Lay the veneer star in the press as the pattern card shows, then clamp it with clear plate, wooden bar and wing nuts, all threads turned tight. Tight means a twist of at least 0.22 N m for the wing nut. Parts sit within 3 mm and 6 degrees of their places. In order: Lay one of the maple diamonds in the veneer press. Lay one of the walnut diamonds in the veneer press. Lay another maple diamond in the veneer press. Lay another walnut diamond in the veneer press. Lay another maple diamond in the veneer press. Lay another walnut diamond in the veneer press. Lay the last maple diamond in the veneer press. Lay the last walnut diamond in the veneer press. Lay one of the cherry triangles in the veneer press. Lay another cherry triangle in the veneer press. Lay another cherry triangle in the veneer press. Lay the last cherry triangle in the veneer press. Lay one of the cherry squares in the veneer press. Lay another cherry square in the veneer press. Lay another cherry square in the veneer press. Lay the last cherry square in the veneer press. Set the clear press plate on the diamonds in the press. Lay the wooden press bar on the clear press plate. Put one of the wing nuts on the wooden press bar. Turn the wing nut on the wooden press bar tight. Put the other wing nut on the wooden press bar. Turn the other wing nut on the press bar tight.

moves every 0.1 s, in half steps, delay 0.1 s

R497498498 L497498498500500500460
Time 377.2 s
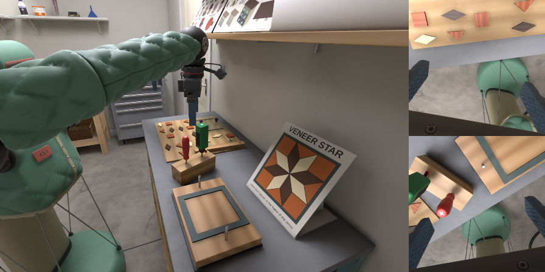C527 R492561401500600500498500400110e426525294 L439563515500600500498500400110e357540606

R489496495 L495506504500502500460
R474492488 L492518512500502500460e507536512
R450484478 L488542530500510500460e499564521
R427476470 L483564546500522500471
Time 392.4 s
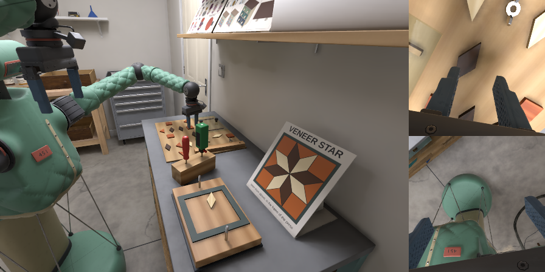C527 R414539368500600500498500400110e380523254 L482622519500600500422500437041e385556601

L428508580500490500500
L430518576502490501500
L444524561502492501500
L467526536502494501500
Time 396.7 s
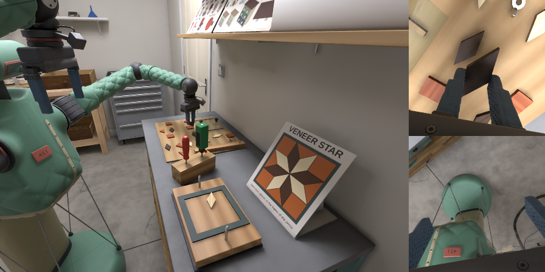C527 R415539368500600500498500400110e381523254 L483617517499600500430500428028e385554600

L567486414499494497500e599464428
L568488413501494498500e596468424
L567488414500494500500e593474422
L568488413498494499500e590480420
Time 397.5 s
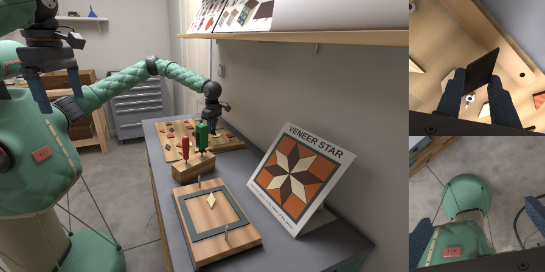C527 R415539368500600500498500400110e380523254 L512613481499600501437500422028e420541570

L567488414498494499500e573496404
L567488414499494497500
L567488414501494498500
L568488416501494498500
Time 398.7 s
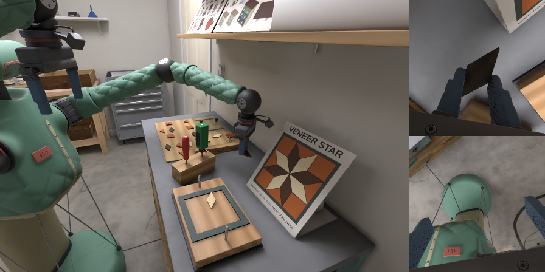C527 R415539367500600500498500400110e380523254 L540609422500600500448500415028e451539514

L437502410500494500500
L432502416500494500500
L425504416500494500500e509500453
L422504421498494499500e505492456
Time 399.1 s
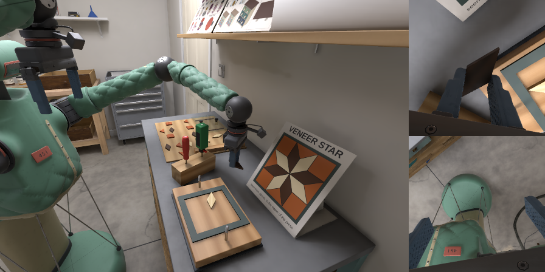C527 R414539367500600500498500400110e380522254 L528610403500600501452501412028e452537505

L419504422499494502500e504492453
L419508427499494502500e506498454
L418514428500494500500e506502454
L422528433e507506452
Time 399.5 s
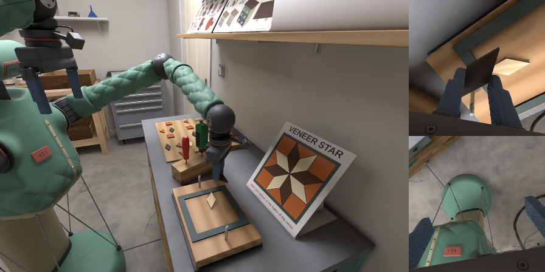C527 R414539367500600500497500400110e380522254 L511612387500600500456500410028e452533498

L431542441499496502500e511516453
L450548459
L469546478
L489530495
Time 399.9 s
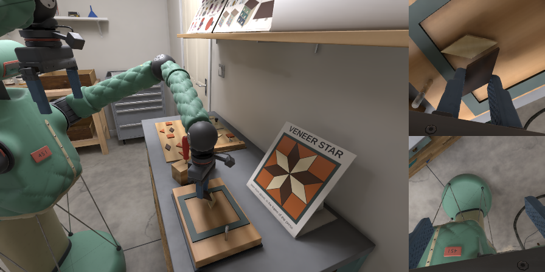C527 R415539367500600500498500400110e381522254 L499621376500600501458500409028e452533490

L497512501
hold
hold
hold
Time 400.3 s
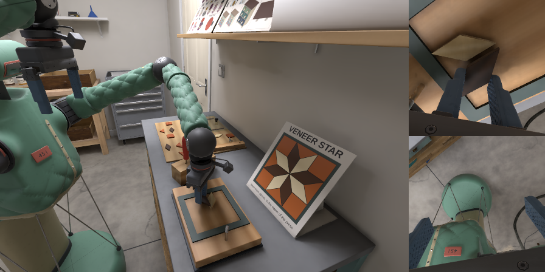C527 R415539368500600500498500400110e381522254 L498624375500600500458500409028e454535489

L498496503
hold
L498496506
L497496508
hold
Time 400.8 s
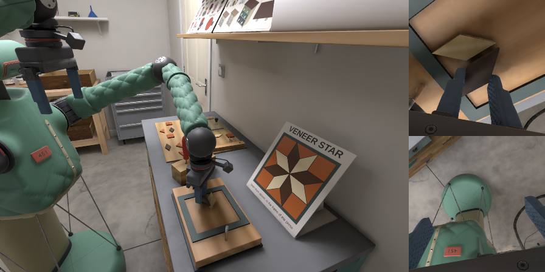C527 R415539367500600500498500400110e381522254 L498624376500600500458500409028e453535490

hold
hold
L497504501
L496510500
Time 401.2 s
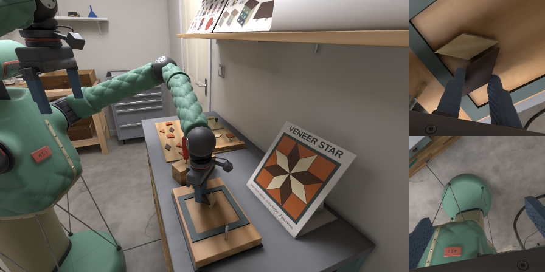C527 R415539367500600500498500400110e381522254 L498624376500600500458500409028e453535490

L496512500
L497508501
hold
L501500503
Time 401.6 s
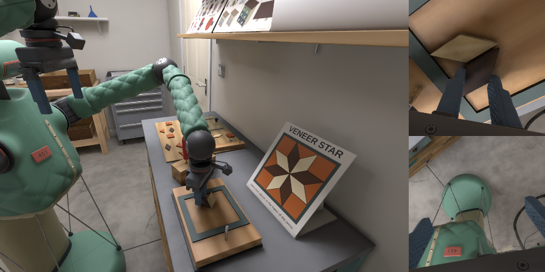C527 R415539367500600500498500400110e381522254 L498627376500600500458500409028e454537490

hold
L501498503
L499500502
L498504503e503508488
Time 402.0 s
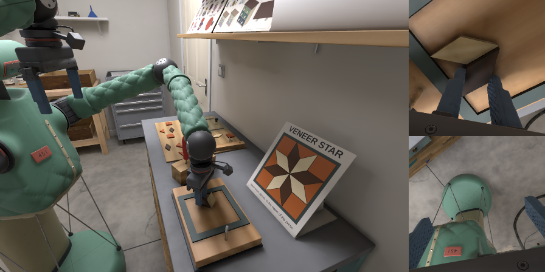C527 R415539367500600500498500400110e381522254 L498627376500600500458500409028e454537490

L498504503e503508488
L499502502e505512489
Le506514490
hold
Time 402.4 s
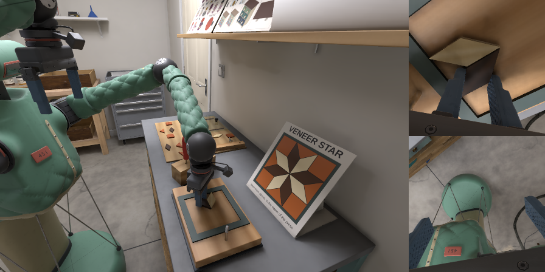C527 R414539367500600500498500400110e381522254 L498629376500600500458500409028e454537489

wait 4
L497498501
hold
hold
hold
L497498501500500500513
hold
hold
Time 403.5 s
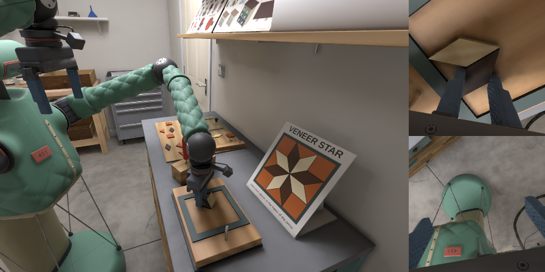C527 R415539368500600500498500400110e381522254 L498629376500600500458500409031e454537489

hold
L498498503
hold
L498488503
L499472502500498500500
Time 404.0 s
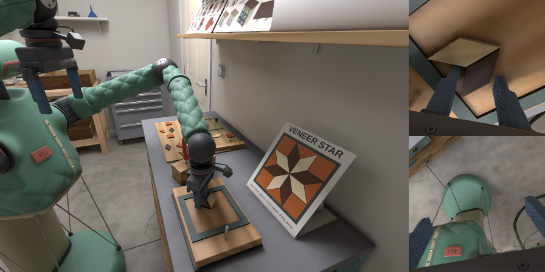C527 R415539367500600500498500400110e381522254 L498628376500600500458500409041e454537489

L511452509500492500500
L531436522500484500500
L553434539499478497500e495488508
L570444550498476499500e497494508
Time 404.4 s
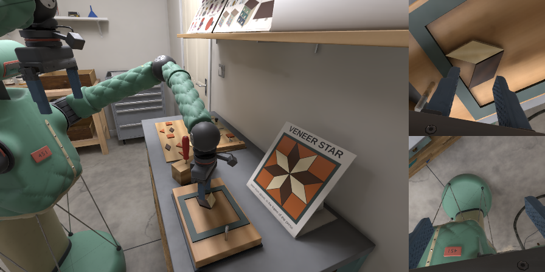C527 R414539367500600500498500400110e381522254 L505617380500600500468500405041e452532492

L579460555500476500500e502508504
L585466560500474500500e506516502
L583474563500474500500e508520503
L580476568501474498500e507518504
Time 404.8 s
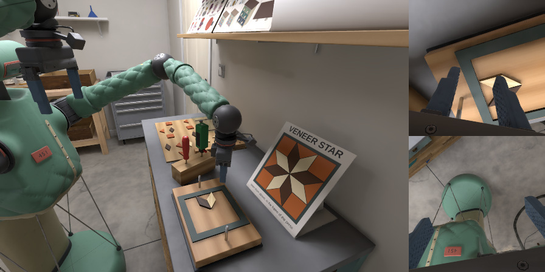C527 R415539368500600500498500400110e381522254 L520611390499600500483500401041e452532494

L574478574501474498500e508520505
L569478578501476498500e506520509
L562484585500476500500e505520515
L553490591500474500500e505520522
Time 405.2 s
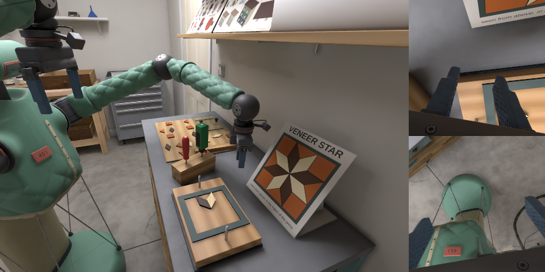C527 R415539368500600500498500400110e380522254 L536607405500600500501500400041e452533499

L540496597500474500500e500516533
L526500604501474498500e497514546
L510506606501476498500e490512556
L493512607500476500500e487510565
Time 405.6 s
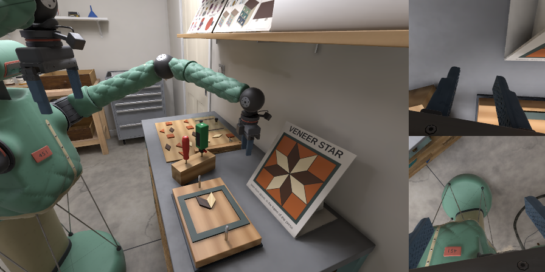C527 R415539368500600500498500400110e380522254 L544607426500600500521500402041e450534509

L477516602500474500500e481506571
L467522600500474500500e477506573
L460526600500474500500e473506575
L458524599500474500500e470506576
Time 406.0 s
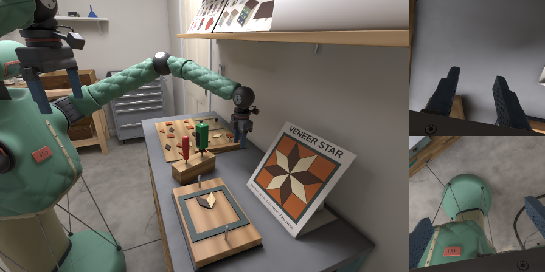C527 R414539368500600500498500400110e380523254 L539612447500600500538500408041e445533526

L458520599500474500500e470506573
L458522599500476500500e467510569
L460520600500474500500e466528578
L462516599500474500500e470544580
